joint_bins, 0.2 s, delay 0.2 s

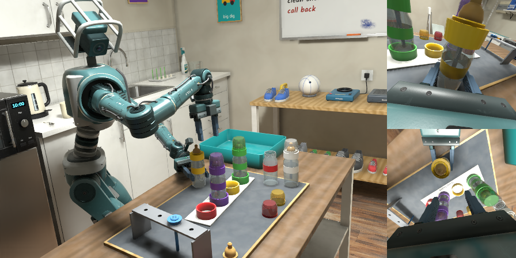R joints 68 73 -54 113 85 -107 103, 398 -375 1024, 3 -8 -100, 91 41 0, 62. L joints 45 -12 -92 64 -33 -1 -99, 362 -339 855, 18 -96 -19, -98 -19 2, 51. Torso joints 402. Base. Camera 50 -1553 1421, 23 93 -29, 96 -26 -8

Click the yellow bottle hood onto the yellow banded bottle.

124 120 123 95 110 145 86 144 128 128 128 128 128 128 128 107 128 128 128 128
